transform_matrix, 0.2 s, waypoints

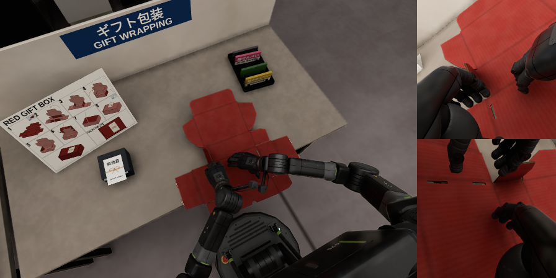R 406 -34 804, -3 -5 -100, 77 63 -5, 96, tips 15 -23 117, 21 118 116, 4 121 116, -12 118 115, -28 114 95. L 423 78 853, 10 -10 -99, -99 9 -11, 59, tips 15 -12 124, 21 -85 125, 4 -85 125, -12 -85 122, -28 -85 109. Base. Camera 233 237 1818, 34 -18 -92, -44 -90 1
right matrix: -0.632 0.774 -0.027 0.406 0.774 0.631 -0.053 -0.034 -0.023 -0.055 -0.998 0.804; gripper: 0.096; thumb: 0.015 -0.023 0.117; index: 0.021 0.118 0.116; middle: 0.004 0.121 0.116; ring: -0.012 0.118 0.115; little: -0.028 0.114 0.095
left matrix: -0.097 -0.990 0.102 0.423 -0.991 0.086 -0.104 0.078 0.094 -0.111 -0.989 0.853; gripper: 0.059; thumb: 0.015 -0.012 0.124; index: 0.021 -0.085 0.125; middle: 0.004 -0.085 0.125; ring: -0.012 -0.085 0.122; little: -0.028 -0.085 0.109
base: 0.000 0.000 0.000

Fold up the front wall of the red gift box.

right matrix: -0.817 0.576 0.013 0.415 0.575 0.816 -0.055 -0.040 -0.042 -0.038 -0.998 0.810; thumb: 0.015 -0.016 0.121; index: 0.021 0.107 0.124; middle: 0.004 0.109 0.124; ring: -0.012 0.106 0.121; little: -0.028 0.103 0.103
left matrix: -0.110 -0.975 0.192 0.384 -0.987 0.085 -0.137 0.086 0.117 -0.204 -0.972 0.852; gripper: 0.048; thumb: 0.015 -0.017 0.124; index: 0.021 -0.081 0.125; middle: 0.004 -0.083 0.125; ring: -0.012 -0.084 0.122
base: 0.000 0.000 -0.001
